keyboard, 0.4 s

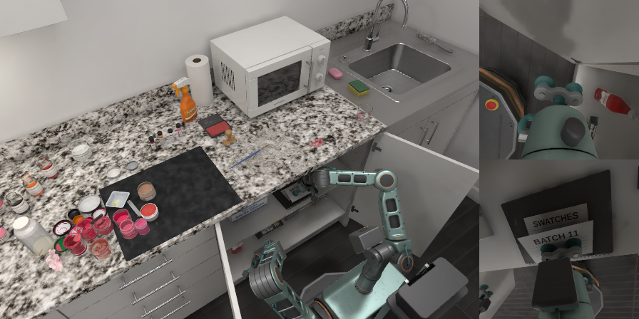R 239 1362 1051, -27 93 27, 84 9 54, 0. L -24 1465 640, -32 94 -10, -46 -7 88, 40. Camera 1921, -4 72 69, 100 5 0

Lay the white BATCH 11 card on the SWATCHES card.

R> a11 f5 w19 k10 l10
